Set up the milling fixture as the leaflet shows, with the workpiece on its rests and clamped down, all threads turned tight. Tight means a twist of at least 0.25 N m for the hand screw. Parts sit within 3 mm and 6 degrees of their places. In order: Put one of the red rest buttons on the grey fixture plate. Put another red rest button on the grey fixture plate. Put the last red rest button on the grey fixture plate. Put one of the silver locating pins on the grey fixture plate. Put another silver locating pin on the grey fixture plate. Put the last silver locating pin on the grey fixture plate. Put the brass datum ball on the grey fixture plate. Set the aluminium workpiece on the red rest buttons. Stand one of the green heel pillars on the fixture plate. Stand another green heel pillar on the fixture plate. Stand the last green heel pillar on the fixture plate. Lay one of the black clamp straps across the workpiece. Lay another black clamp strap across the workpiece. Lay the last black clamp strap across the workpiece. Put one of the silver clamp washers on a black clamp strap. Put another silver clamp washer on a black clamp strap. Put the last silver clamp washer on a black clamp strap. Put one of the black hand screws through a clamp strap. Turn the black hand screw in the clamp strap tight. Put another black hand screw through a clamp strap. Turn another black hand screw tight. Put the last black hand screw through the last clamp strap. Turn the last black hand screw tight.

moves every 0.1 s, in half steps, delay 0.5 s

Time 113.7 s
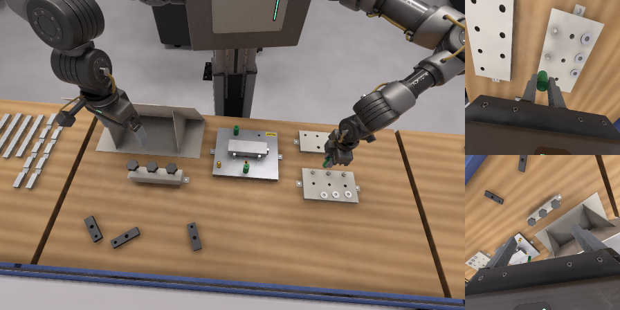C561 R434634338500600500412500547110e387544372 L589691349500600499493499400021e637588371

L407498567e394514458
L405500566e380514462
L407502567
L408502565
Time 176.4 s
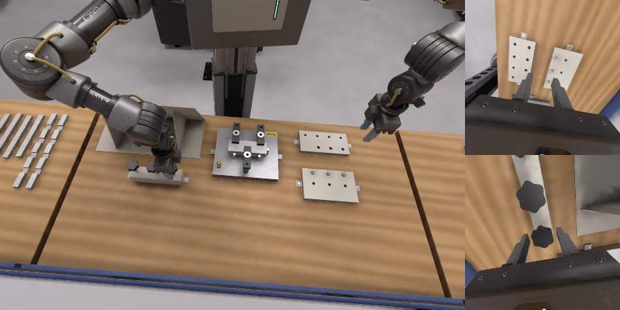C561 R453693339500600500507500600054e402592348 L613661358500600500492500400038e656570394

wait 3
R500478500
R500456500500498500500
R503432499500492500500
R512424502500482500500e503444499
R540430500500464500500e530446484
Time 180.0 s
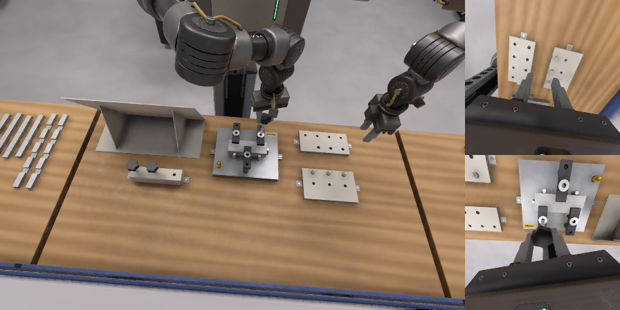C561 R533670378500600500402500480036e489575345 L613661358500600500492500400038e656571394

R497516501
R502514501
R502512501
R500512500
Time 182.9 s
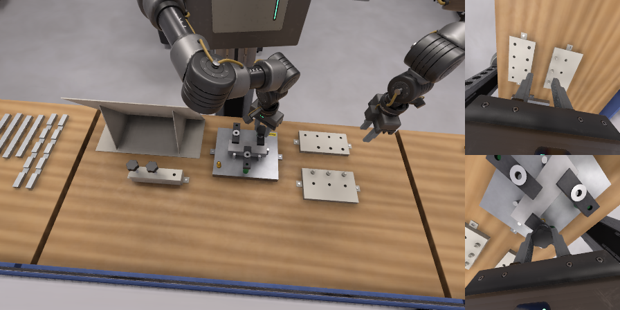C561 R533689378500600500431500572036e489596345 L613661358500600500492500400038e656571394

R501504503500624500500e496510499
R501504503500624500500e500502500
R501504503500624500500
R501504503500626500500e500500500
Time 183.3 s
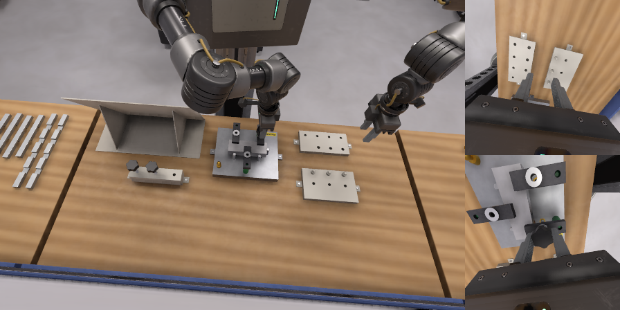C561 R533689378500600500509500600036e489595345 L613661358500600500492500400038e656570394

R501504503500624500500e502498501
R501504503500622500500
R501504503500624500500e496508499
R501504503500626500500e502498501
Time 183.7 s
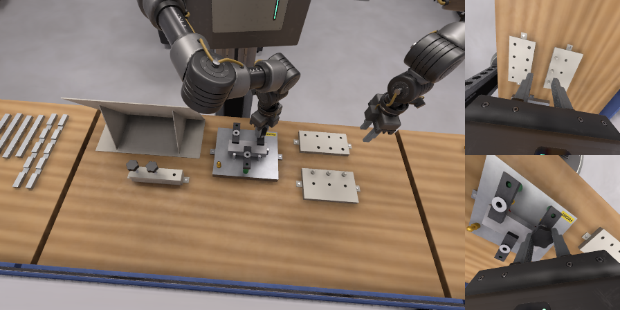C561 R533689378500600500580500560036e489595345 L613661358500600500492500400038e656571394

R501504503500626500500
R502504501500624500500e499512502
R502504501500626500500e502500501
R502504501500626500500
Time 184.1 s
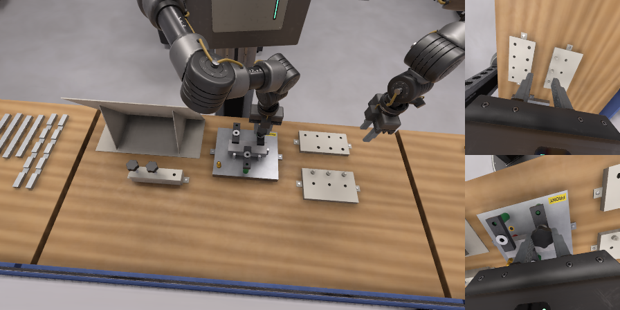C561 R533689378500600500598500481036e489595345 L613661358500600500492500400038e656570394

R502504501500624500500e496508499
R502504501500624500500e502500501
R502504501500616500500e504496501
R502502501500578500500
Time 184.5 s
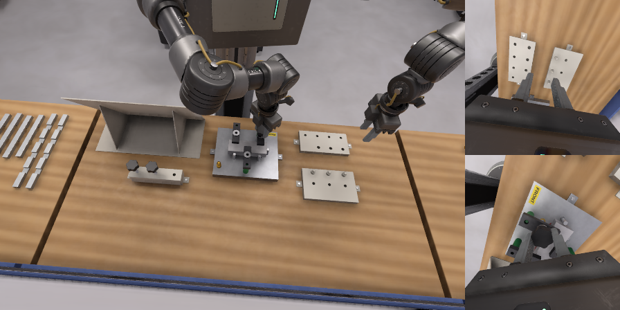C561 R533689378500600500551500414036e488596345 L613661358500600500492500400038e656570394

hold
hold
hold
R502504501500500500511
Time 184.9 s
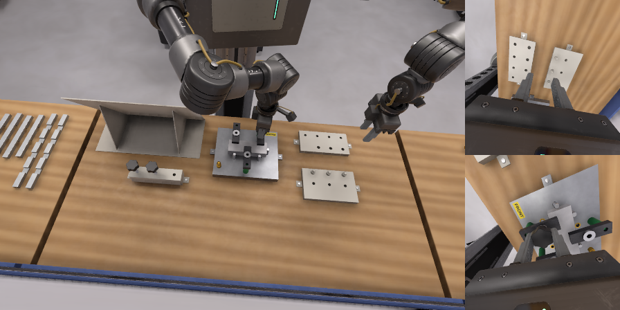C561 R533689378500600500469500405036e489596345 L613661358500600500492500400038e656570394

hold
R500502500
hold
R500498500500474500500
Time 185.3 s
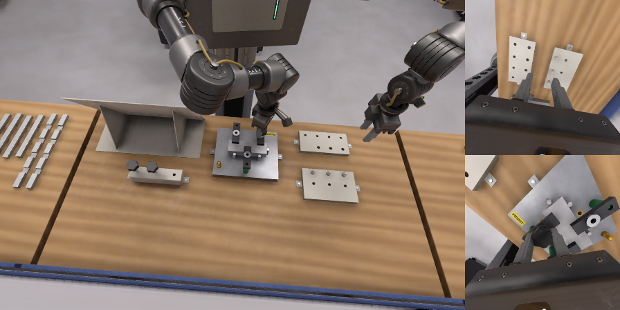C561 R533689378500600500448500415036e489596345 L613661358500600500492500400038e656570394

R500500500500428500500
R502500501500390500500e513478504
R500500500500374500500
R502498501500372500500
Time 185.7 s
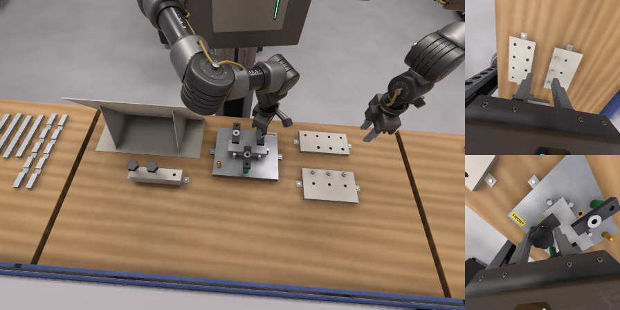C561 R533690378500600500448500415047e489596345 L613661358500600500492500400038e656570394

R500500500500372500500
R499500502500372500500e504492501
R497500501500372500500
R499500502500372500500e498506499
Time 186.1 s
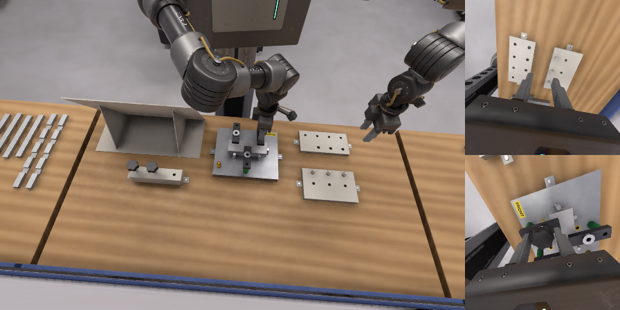C561 R534690378500600500496500400047e490594345 L613661358500600500492500400038e656570394

R500500500500372500500
R500500500501374498500
R498500499500372500500e498504499
R499498502500372500500
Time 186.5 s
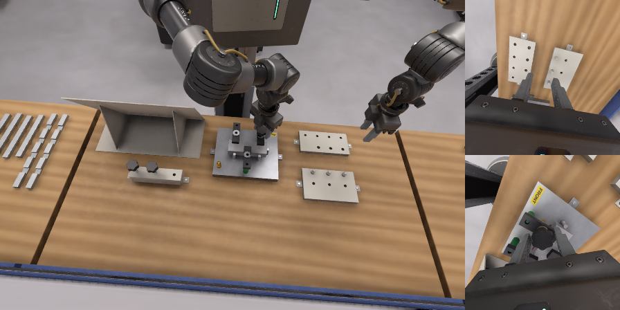C561 R534690378500600500575500433047e492590346 L613661358500600500492500400038e656570394

R499500502500372500500e498506499
R499500497500372500500e498504499
R498500499500372500500
R500500500500372500500e500498500
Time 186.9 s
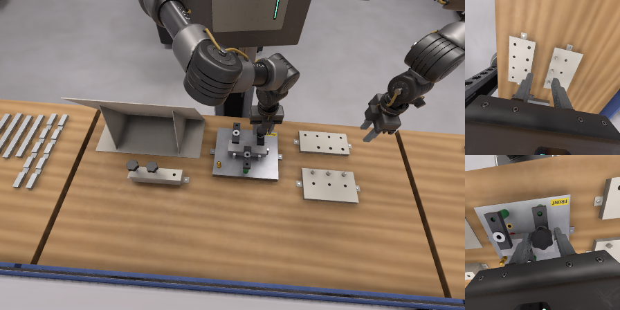C561 R534690378500600500599500514047e492590346 L613661358500600500492500400038e656570394

R500500500501372498500e498500499
R499500502500372500500
R498500499500370500500e498504499
R500500500500372500500
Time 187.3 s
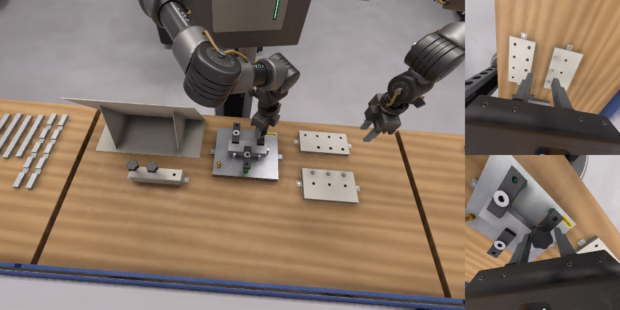C561 R533690378499600500562500579047e492591346 L613661358500600500492500400038e656570394

R500500500500374500500e498500499
R499498497500374500500e498502499
R500500500500372500500
R500500500500398500483
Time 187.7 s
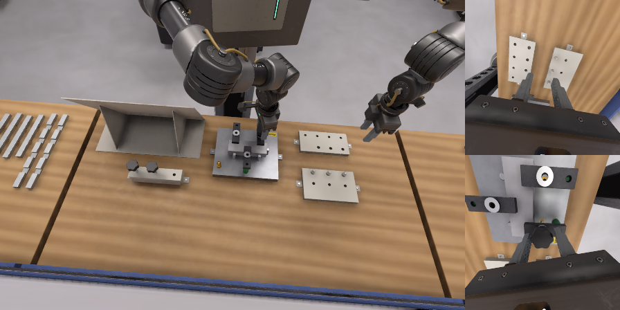C561 R533689378500600499469500595047e492590346 L613661358500600500492500400038e656570394

R500500500500444500500
hold
hold
R500500500500526500500
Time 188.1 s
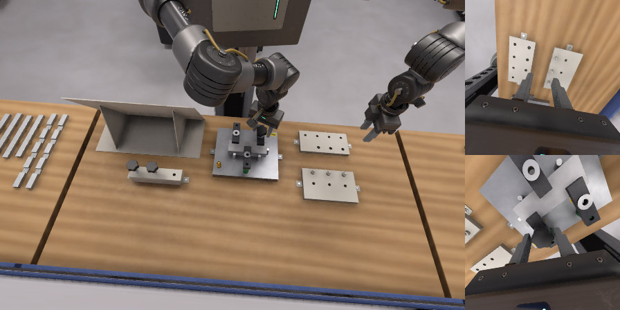C561 R533689378500600500407500537047e492590346 L613661358500600500492500400038e656570394

R500500500500568500500
R500500500500604500490
R500500500500618500500
R499500502500620500500
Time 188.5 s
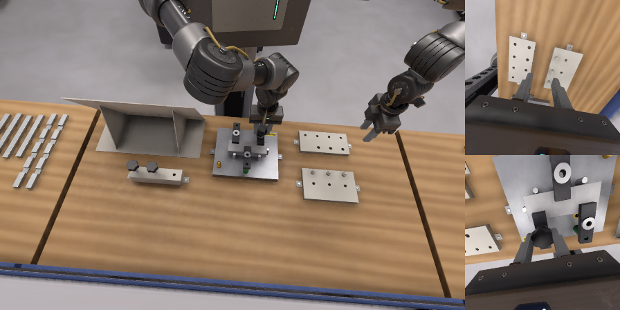C561 R533689378500600499400500503036e492589346 L613661358500600500492500400038e656570394

R499500502500620500500
R499500502500620500500e490516497
R499500502500622500500e498502499
R499500502500622500500
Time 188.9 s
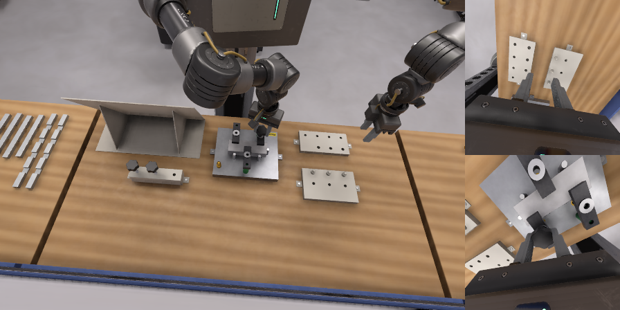C561 R533689378500600499413500549036e491591346 L613661358500600500492500400038e656570394

R499500502500622500500e500500500
R501500503500620500500e504496501
R501500503500620500500
R501500503500620500500e494510498
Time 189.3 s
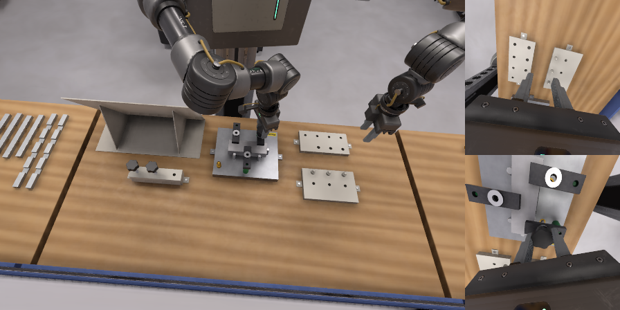C561 R533689378499600500477500597036e489596345 L613661358500600500492500400038e656570394

R501500503500620500500e502496501
R501500503500620500500
R501500503500620500500e498504499
R501500503500622500500e504496501
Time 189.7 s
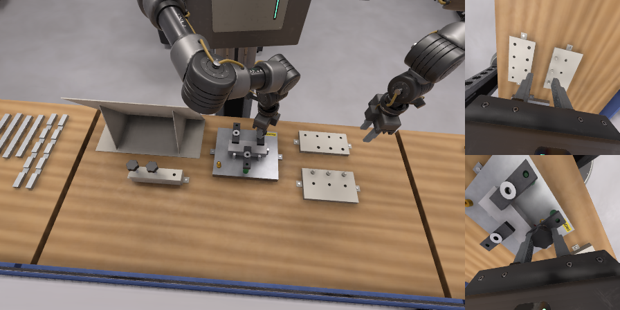C561 R533690378499600500555500583036e489596345 L613661358500600500492500400038e656570394

R501500503500622500500
R503500503500620500500e500502500
R503500503500620500500e504496501
R503500503500620500500
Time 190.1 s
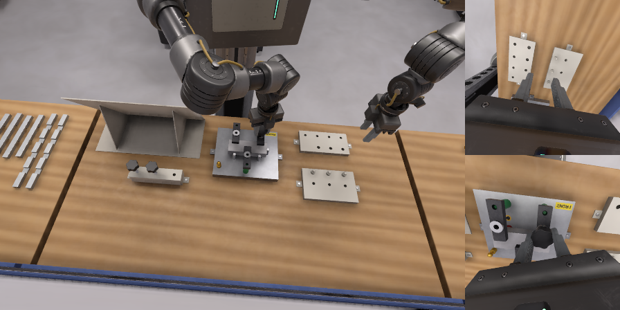C561 R533690378500600500599500516036e489596345 L613661358500600500492500400038e656570394

R503500503500620500500e501512503
R503500503500622500500e504498501
R504500501500620500500e506494502
R504500501500622500500
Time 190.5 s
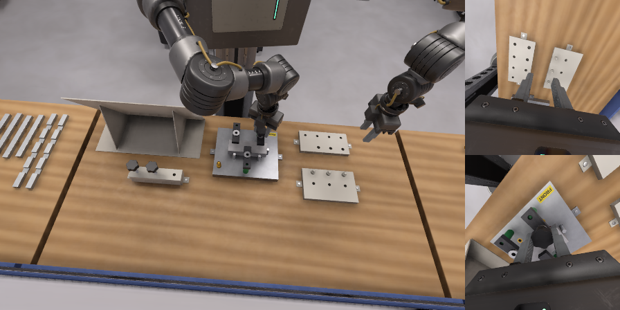C561 R533690378500600500585500447036e488597345 L613661358500600500492500400038e656570394

R502500501500620500500e496518501
R502500501500596500500
R502500501500554500500
hold
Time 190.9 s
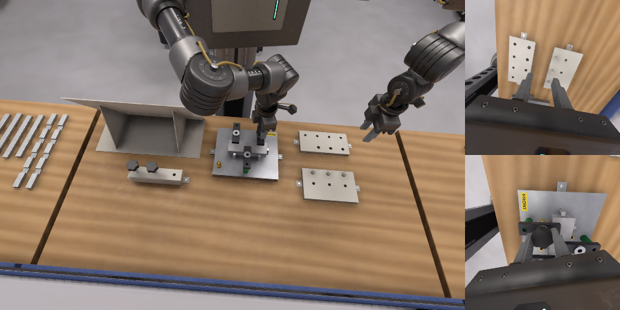C561 R533690378500600500508500400036e489597345 L613661358500600500492500400038e656570394

hold
hold
R502500501500498500511
hold
